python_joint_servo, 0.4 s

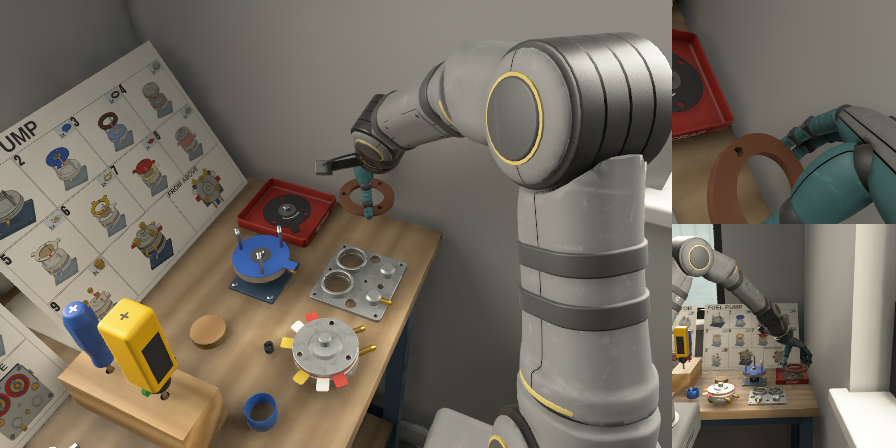R joints 59 24 13 106 -46 20 54, 385 -382 102, 0 0 -100, 45 -89 0, 81, tips 12 -13 102, 18 83 105, 3 83 106. Torso joints 573. Base. Camera 143 204 638, 33 -64 -69, -90 -43 -3
arm.servo_j([1.035, 0.416, 0.235, 1.853, -0.804, 0.342, 0.945])
arm.gripper.move(0.081)
arm.move_thumb(0.012, -0.013, 0.102)
arm.move_index(0.018, 0.083, 0.105)
arm.move_middle(0.003, 0.083, 0.106)
torso.move(0.573)
base.move(0.000, 0.000, 0.000)

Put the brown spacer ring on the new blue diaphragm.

arm.servo_j([0.700, 0.422, 0.080, 1.774, -0.893, 0.676, 1.473])
arm.gripper.move(0.068)
arm.move_thumb(0.013, -0.002, 0.105)
arm.move_index(0.018, 0.075, 0.107)
arm.move_middle(0.004, 0.080, 0.106)
